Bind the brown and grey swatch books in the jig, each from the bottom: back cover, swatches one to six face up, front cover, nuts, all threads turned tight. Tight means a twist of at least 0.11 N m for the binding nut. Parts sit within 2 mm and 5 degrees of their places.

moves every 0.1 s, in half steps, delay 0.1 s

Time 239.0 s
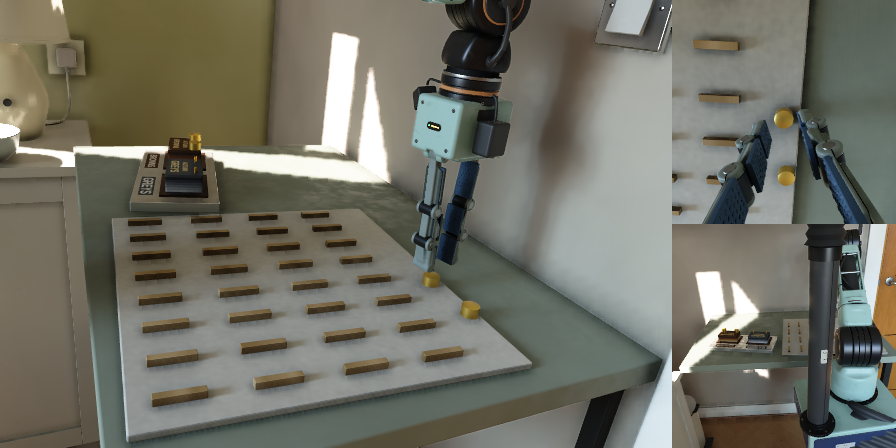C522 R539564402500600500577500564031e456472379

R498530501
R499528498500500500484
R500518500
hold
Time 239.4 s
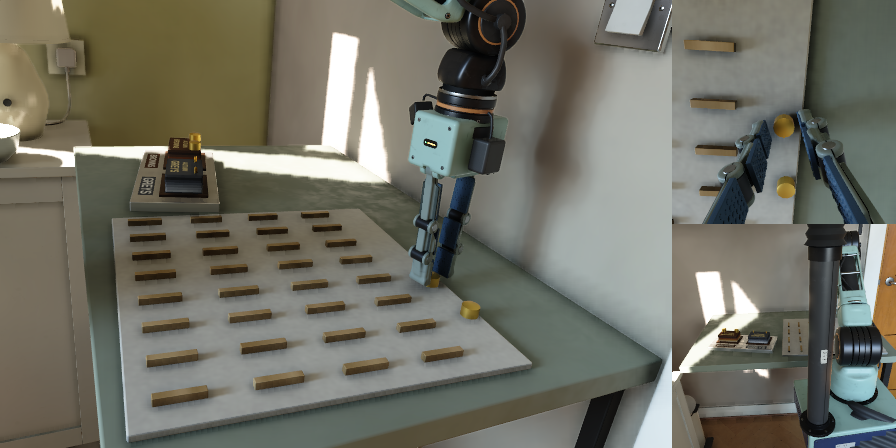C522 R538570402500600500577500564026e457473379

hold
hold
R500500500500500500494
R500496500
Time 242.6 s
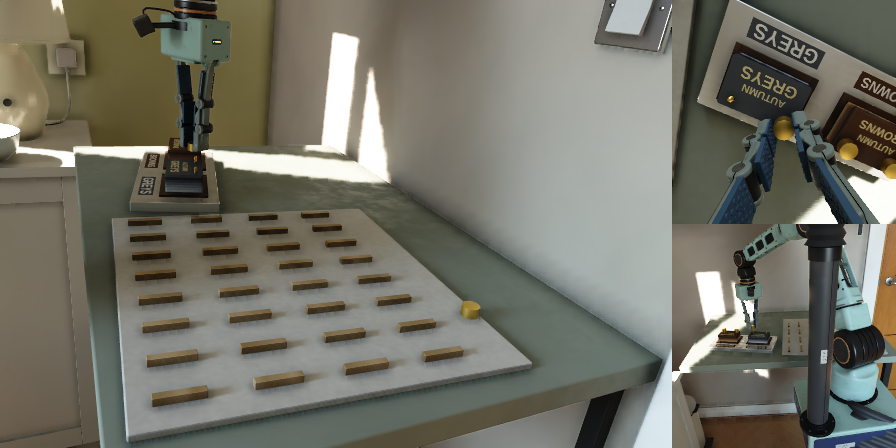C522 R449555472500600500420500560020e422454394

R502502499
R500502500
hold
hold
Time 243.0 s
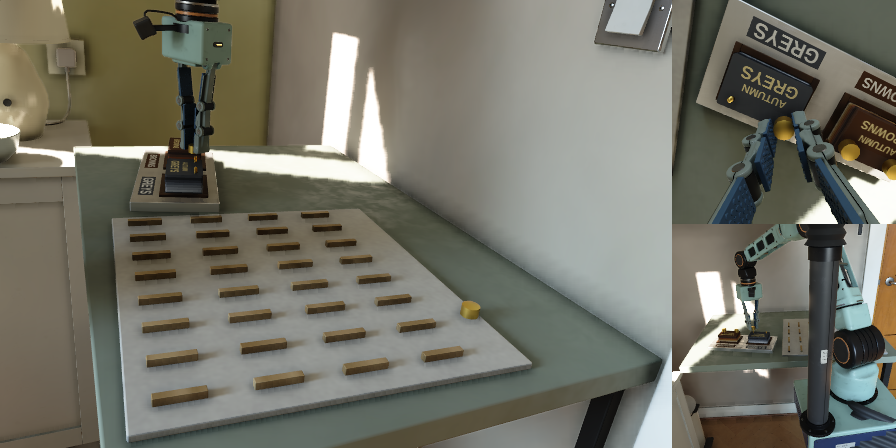C522 R449556472499600500420499560020e422454394

hold
R502502499
R502506499
R502508499
R500510500
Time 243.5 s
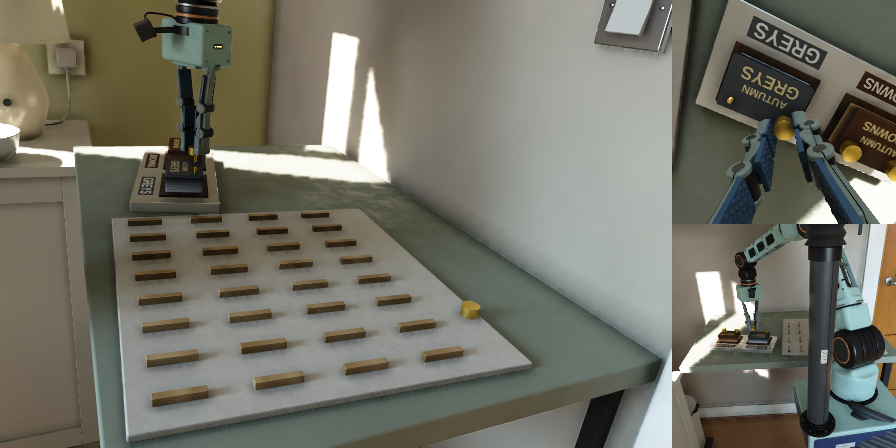C522 R449556472499600500420500560020e422454394

R500512500
R500512500
R500508500
hold
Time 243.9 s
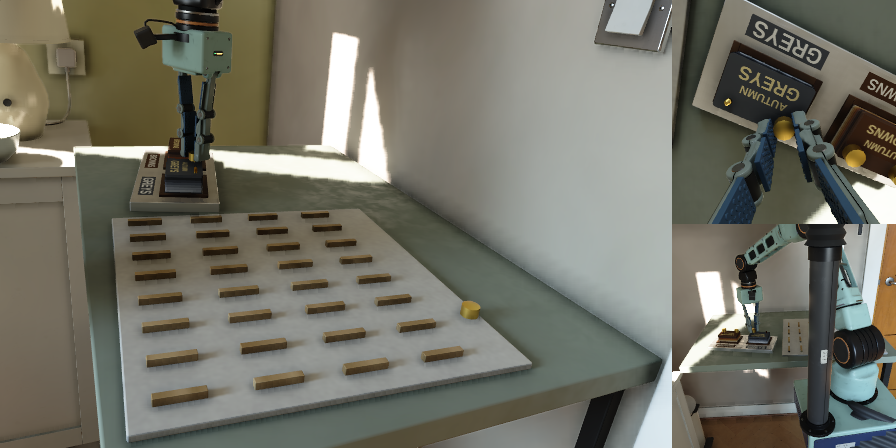C522 R449559472500600500420500560019e423455394

hold
R500502500500550500500e482498507
R500502500500600500500
R500502500500616500500
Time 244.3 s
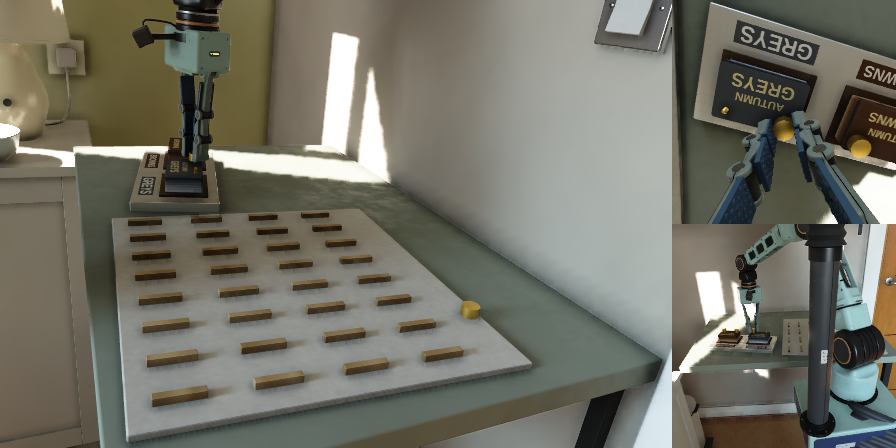C522 R449559472500600500446499584019e420454396

R501502502500618500500
R501502502498622501500
R501500502498622501500
R500500500499620498500
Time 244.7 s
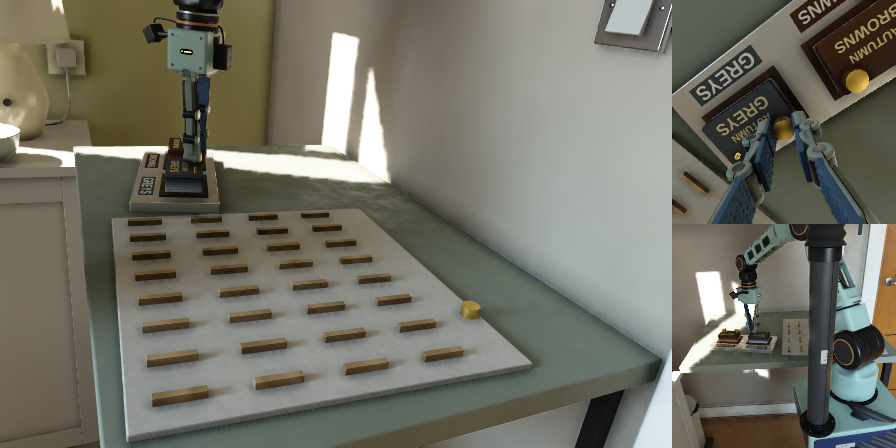C522 R449559472499600500533500594019e416454398

R500502500499618498500
R500502500500618500500e473500515
R501500502498618501500
R500500500498618501500
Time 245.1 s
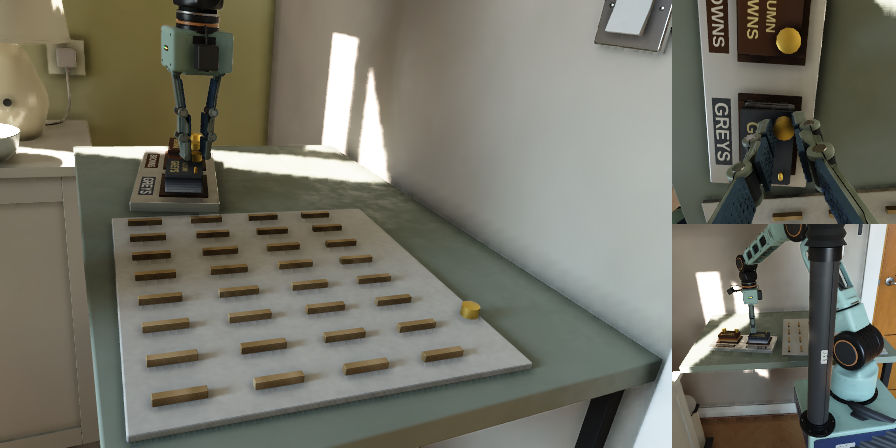C522 R449559472500600500594500533019e410454400

R500502500498618501500
R500502500498618501500
R500502500498620501500
R500502500500618500500
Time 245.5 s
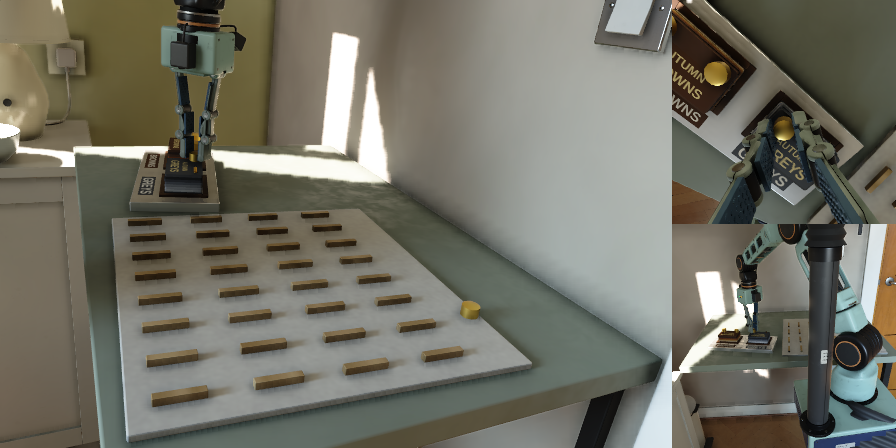C522 R449559472499600500590501457019e408454402

R500502500497618500500
R500502500498618501500e473506518
R502502499498620501500
R502502499500620500500
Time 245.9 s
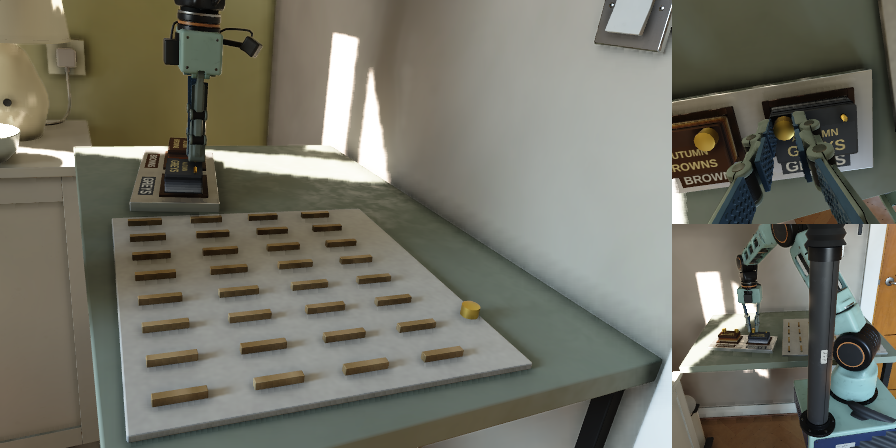C522 R449559472499600500523500403019e403455405

R502502499497620500500
R502502499497618500500
R500502500497620500500
R500502500500620500500
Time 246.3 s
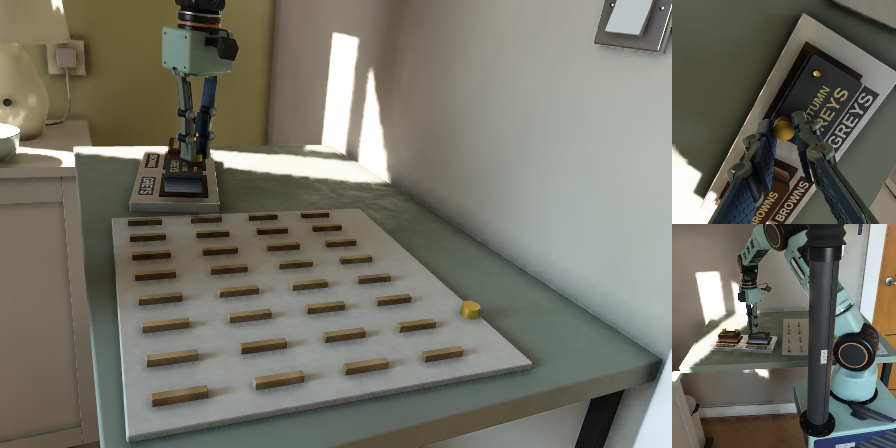C522 R449559472499600500438500422019e398456408

R500502500498610501510e470512517
R500502500498568501509
R500500500499524498500
R502498499
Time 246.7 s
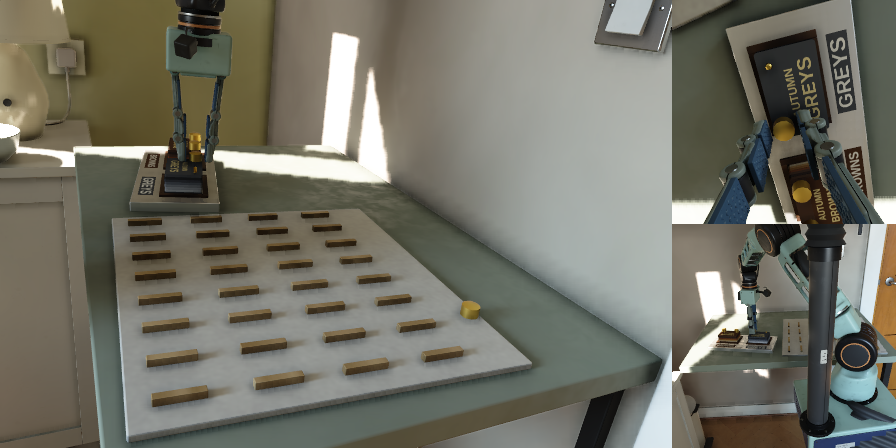C522 R449559472499600500403499475029e393459411

R500500500500490500500
R500500500500448500500
R500498500502406499500
R500498500502386499500
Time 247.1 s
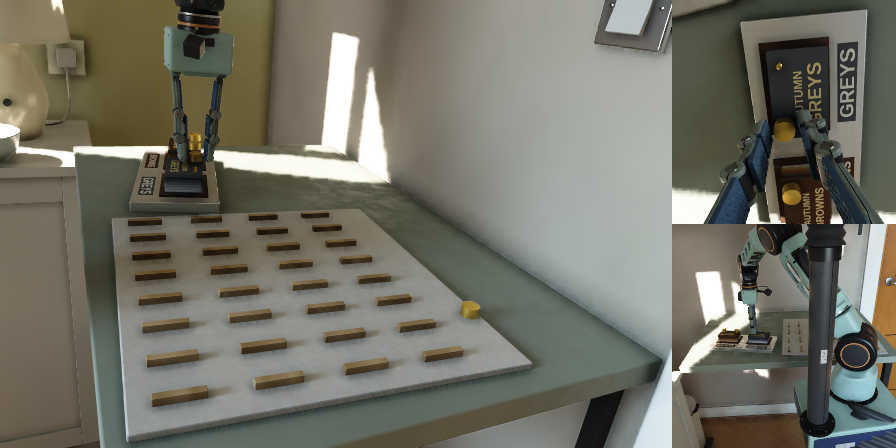C522 R449559472500600500413500451029e394458410

R500500500500382500500
R501500502501382502500
R501500502503382500500
R500500500502382499500
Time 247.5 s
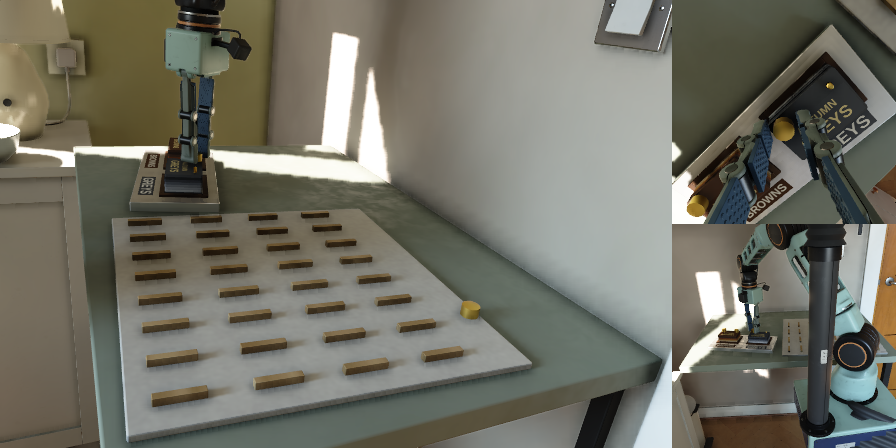C522 R450559472499600500484500401029e400456407

R497500500502382499500
R498500501500382500500
R501500502500382500500e518498493
R500500503502382499500
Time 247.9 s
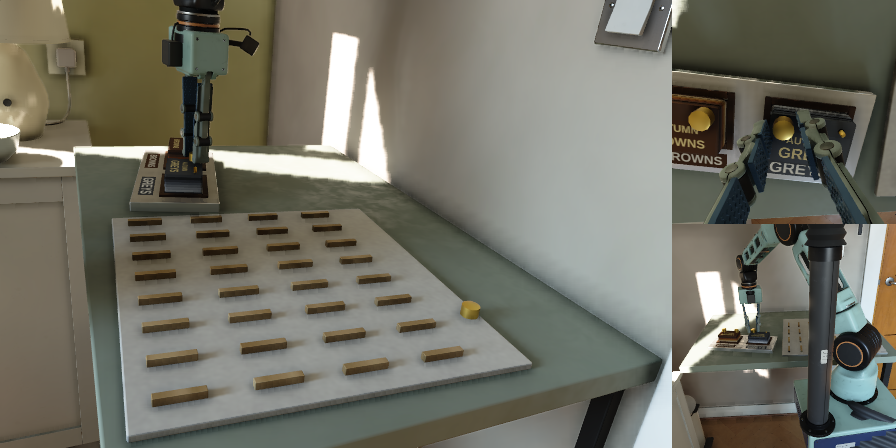C522 R450559472500600500575500434029e406454403

R498500501502382499500
R500498500500380500500
R500500500500380500500
R500500500500382500500
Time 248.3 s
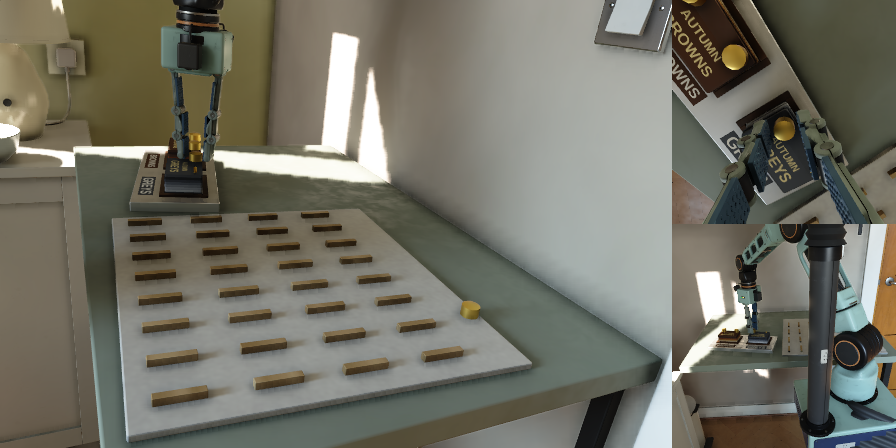C522 R449559473500600500600500506029e409454401

R499500498500382500500
R499500498500380500500
R500500500500382500500e516500491
R500500500501382502500
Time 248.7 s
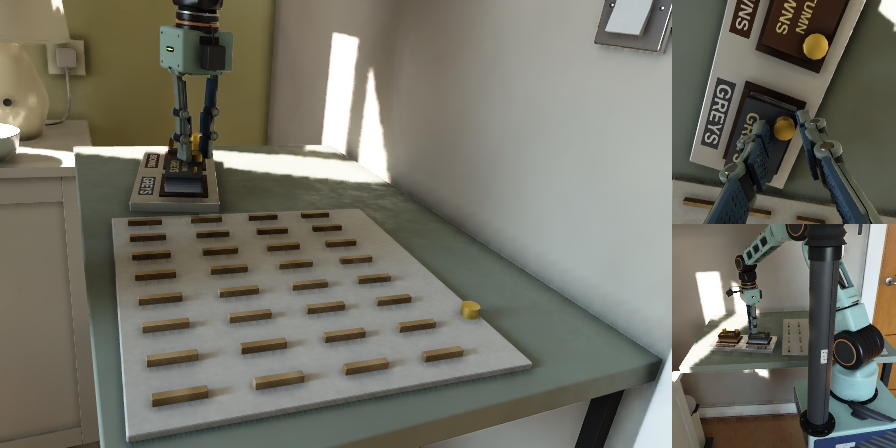C522 R449559472500600500548500588029e415454398

R500502500500382500500
R502502499500384500500
R499500498500382500500
R502500499501380502500
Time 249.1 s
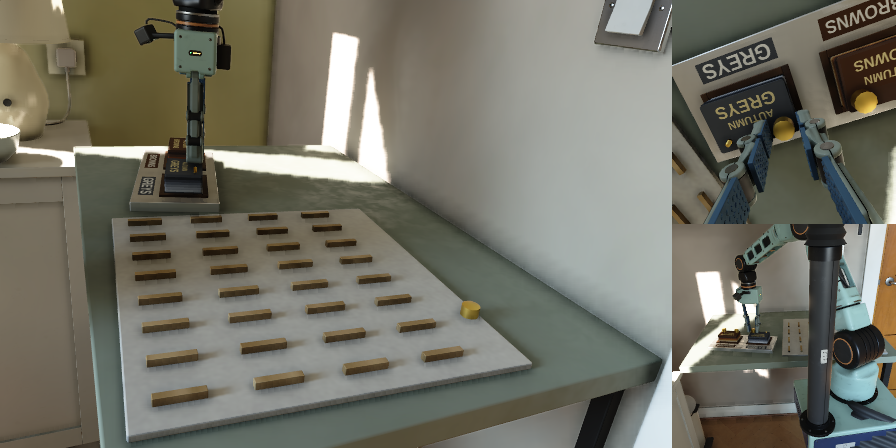C522 R449559472500600500472500596029e418454397

R500500500501390502486
R500500500500432500500
R499500498500474500500
hold
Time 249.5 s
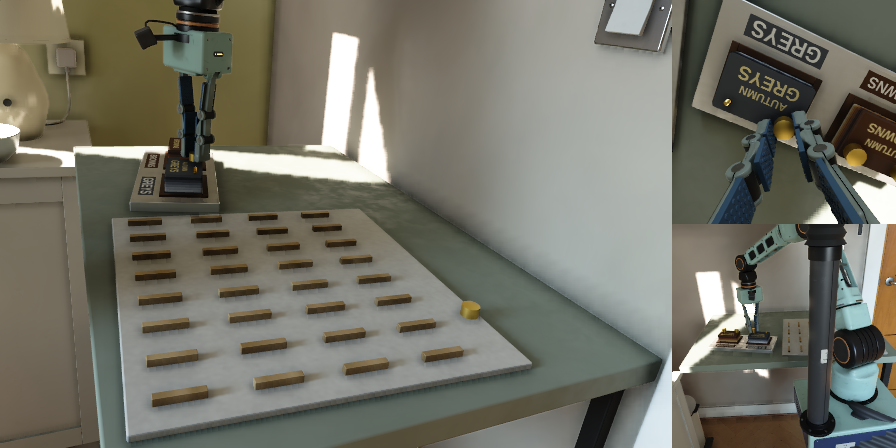C522 R449559472499600500420500560020e423455395

hold
R500500500500502500493
R500500500500510500504
R500500500500550500500e482498507
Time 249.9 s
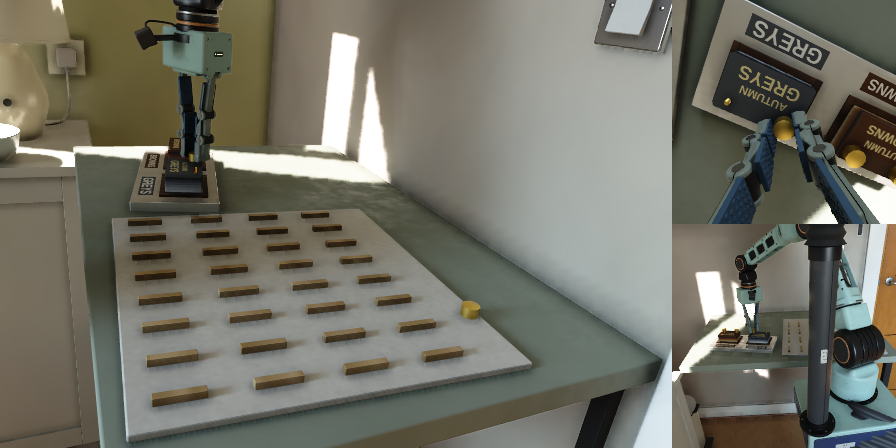C522 R449559472499600500420500560020e423455395

R500502500500594500500
R500502500500614500500
R500502500500618500500
R500500500500618500500
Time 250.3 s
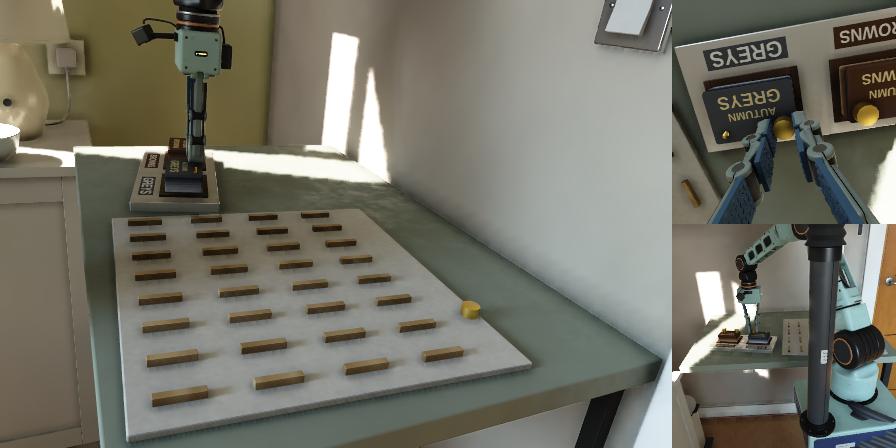C522 R449559472499600500477499597020e419454396

R500500500500620500500
R501500502498618501500
R501500502498618501500
R500500500497618500500e473500515
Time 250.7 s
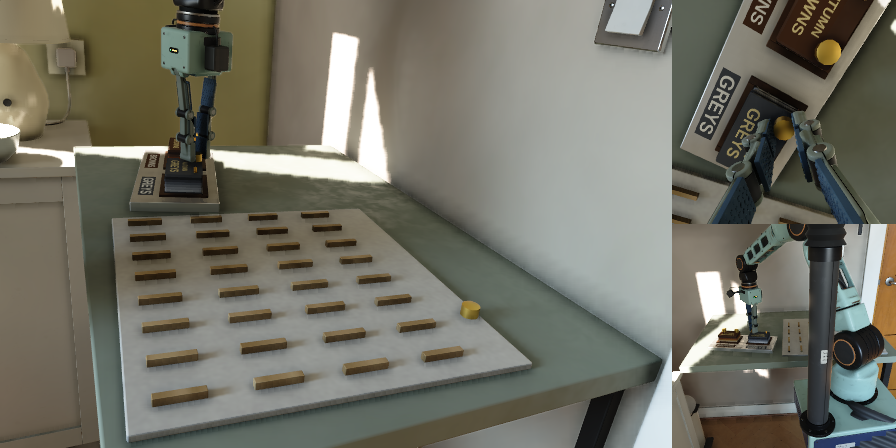C522 R449559472499600500570500571020e414454399

R500502500499620498500
R500502500500620500500
R500500500498620501500
R500502500498618501500
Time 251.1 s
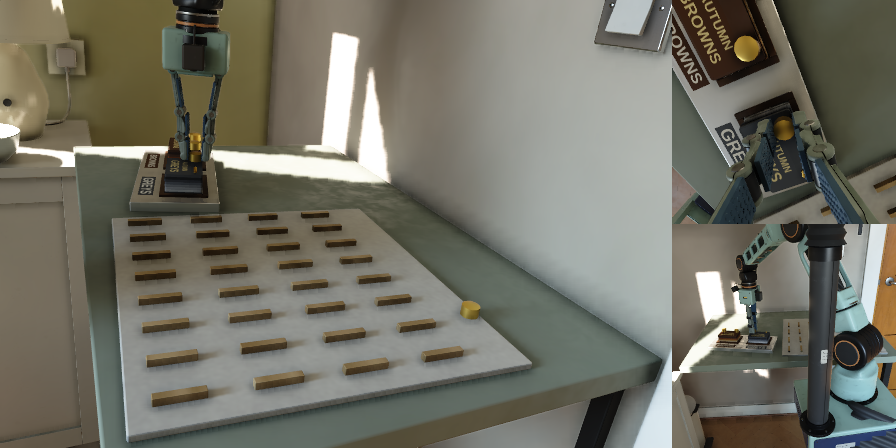C522 R449559472500600501600500500020e409454401

R500502500498618501500
R500502500500620500500
R500502500498618501500e473506515
R502502499498618501500
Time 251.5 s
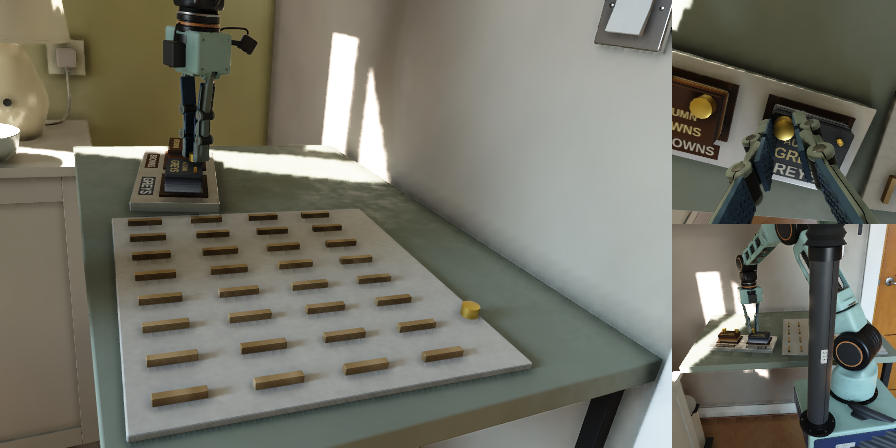C522 R449559472500600500563500422020e405454403

R502502499498620501500
R502502499500620500500
R502502499497620500500
R502502499497618500500
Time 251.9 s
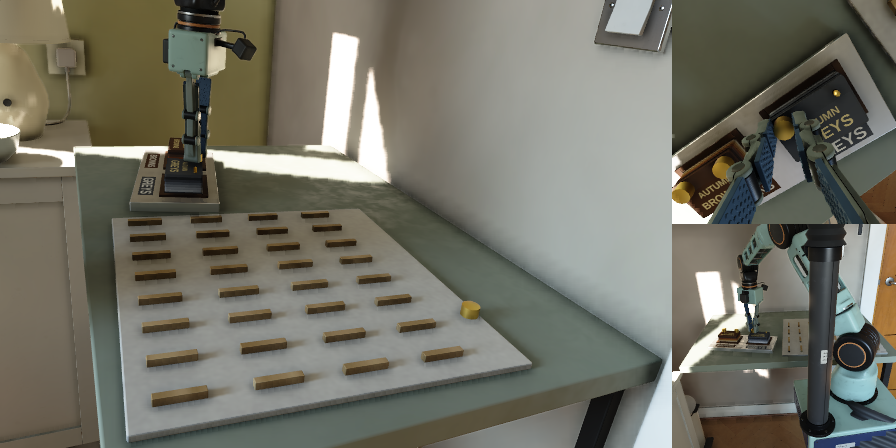C522 R449559472499600501478501403020e400456406

R502502499497618500500e470510517
R500502500497620500500
R500502500497610500510
R500502500500570500509
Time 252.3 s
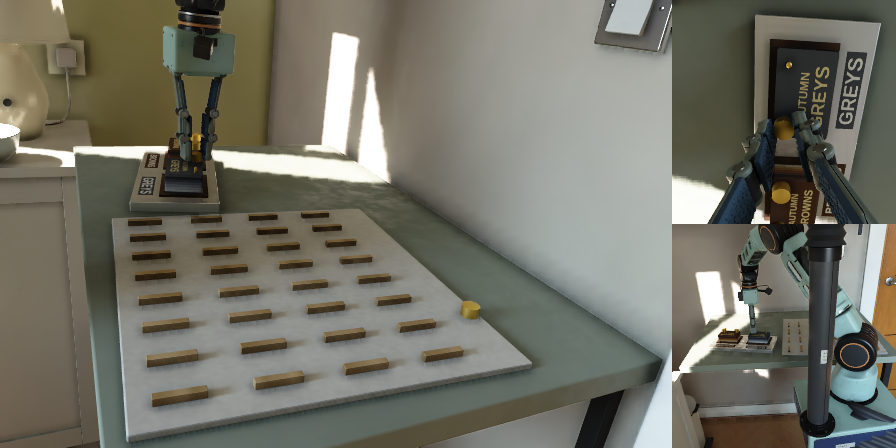C522 R450559472499600500410500456020e395458410

R500502500500524500500
hold
R500498500
hold
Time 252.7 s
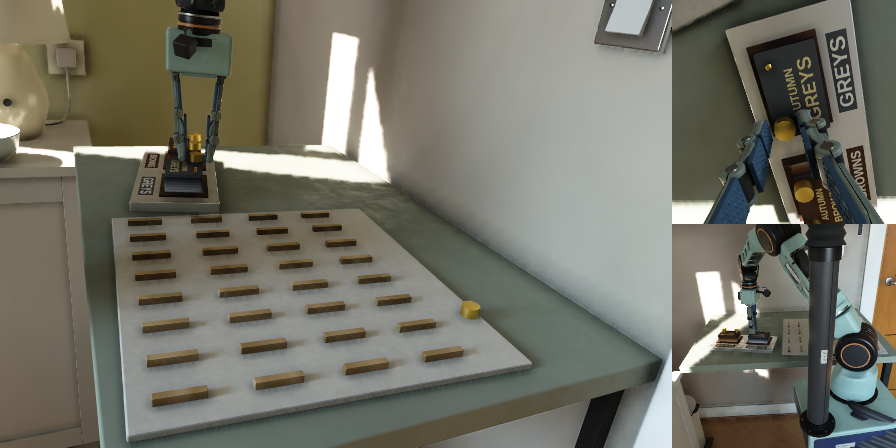C522 R450559472499600500403499476029e393459411

hold
hold
R500500500500450500500
R500502500502400499500
R500500500502384499500
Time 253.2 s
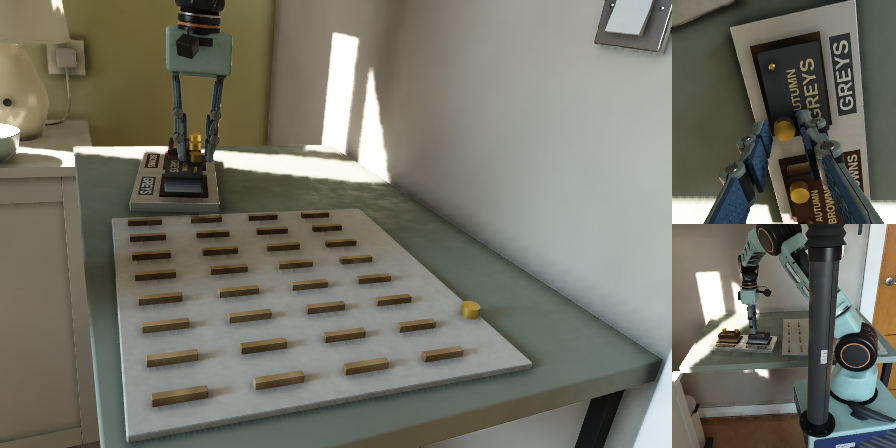C522 R449559472499600500408499461029e394458410

R499500498502382499500
R500500500502380499500e521492488
R500500500500382500500
R500500503500382500500
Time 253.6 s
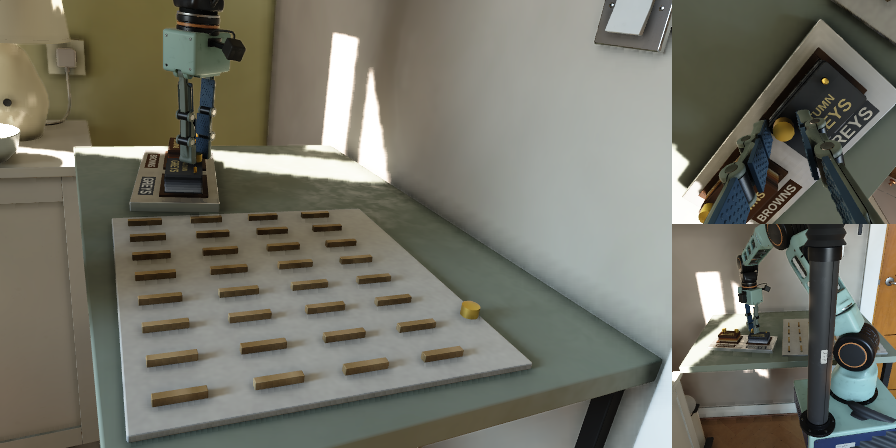C522 R449559472500600500472500404029e399456407

R501498502501382502500
R500500500503380500500
R500500500502380499500
R500500500502380499500
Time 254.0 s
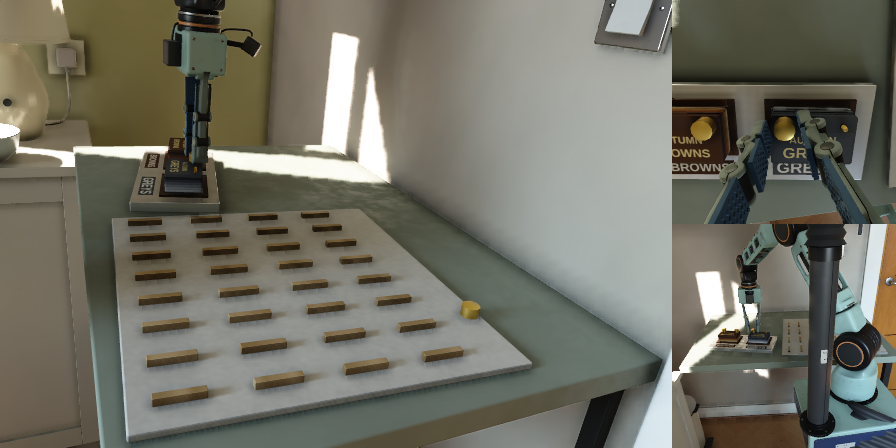C522 R450559472500600500558501419029e405455404

R498498501500382500500
R500500500500382500500e515500493
R500500500500384500500
R498500501500380500500
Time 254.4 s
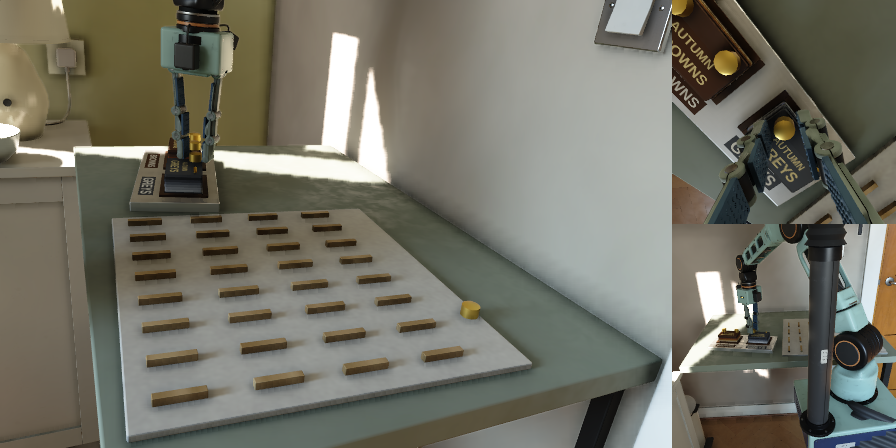C522 R449559472500600500600500494029e409454401

R500500500502380499500
R500500500502382499500
R499500498500382500500
R500500500500382500500
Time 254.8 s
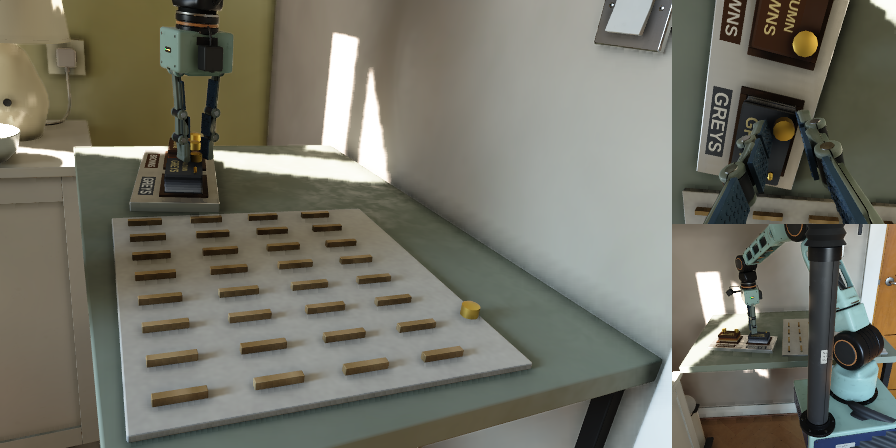C522 R449559472500600500557500582029e415454398

R500500500500382500500
R502500499500382500500
R500502497500382500500
R499502498500380500500e516502491
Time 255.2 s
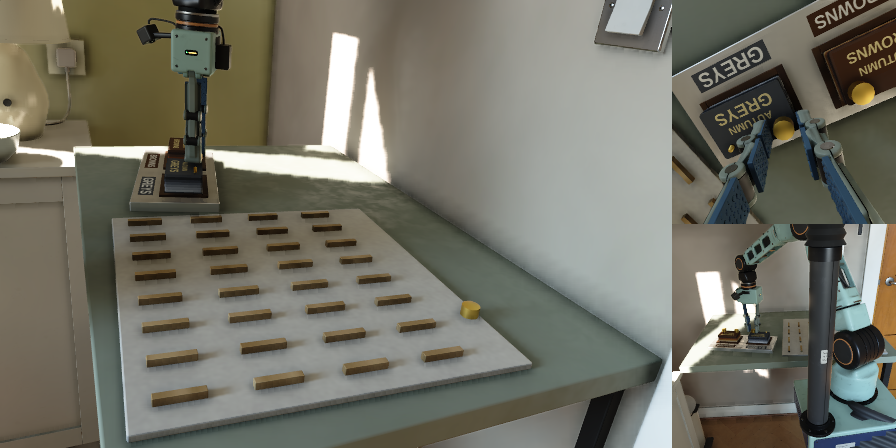C522 R449559472500600500483500599029e418454397

R500500500500390500486
R501498502500432500500
hold
hold
